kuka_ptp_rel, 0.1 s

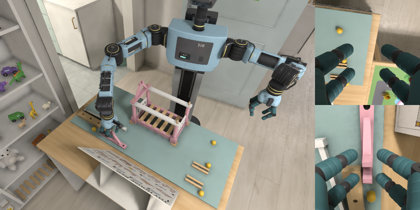R joints 81 42 -94 62 88 -78 37, 582 -323 95, 0 0 -100, 96 -29 0, 23, tips 19 -20 131, 19 19 131, -19 19 131, -19 -19 131. L joints 91 74 -68 107 97 -112 -64, 422 357 319, 0 0 -100, 15 99 0, 34, tips 18 25 131, 19 -25 131, -19 -25 131, -19 25 131. Torso joints 704. Base. Camera 1089 28 961, -66 -14 -74, -26 96 5

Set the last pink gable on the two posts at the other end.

R: PTP_REL {A1 -0.41, A2 -0.09, A3 0.02, A4 -0.06, A5 -0.15, A6 0.37, A7 0.06}
R: GRIP(23.1)
L: GRIP(33.8)
